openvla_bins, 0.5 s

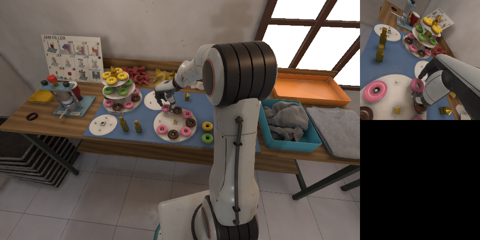R -80 -77 905, 0 65 76, -78 -48 41, 31, tips 21 29 177, 22 101 178, 9 62 103, -14 58 91, -31 56 83. Base. Camera 726, 0 -65 -76

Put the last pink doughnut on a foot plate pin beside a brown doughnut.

126 141 142 131 131 126 55 128 128 128 128 128 128 128 128 128 128 128 128 128 128 128 128 128 128
